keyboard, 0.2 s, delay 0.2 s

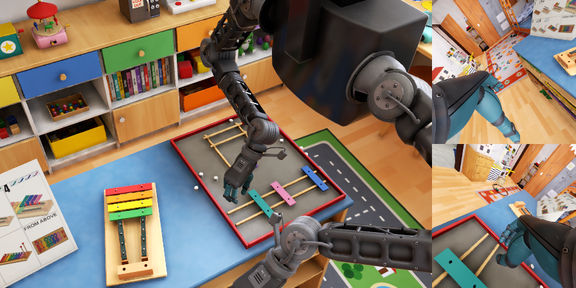R 79 1095 871, 0 100 1, -72 0 -69, 26, tips 15 26 124, 24 67 126, 7 68 125, -10 40 66. L 75 932 444, 0 100 0, 86 0 50, 96, tips 15 12 123, 21 -106 124, 4 -106 125, -13 -107 122. Camera 1171, 1 71 71, 100 -1 0

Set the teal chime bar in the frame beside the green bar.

R> d23 f13 w3 k1 e4 j1
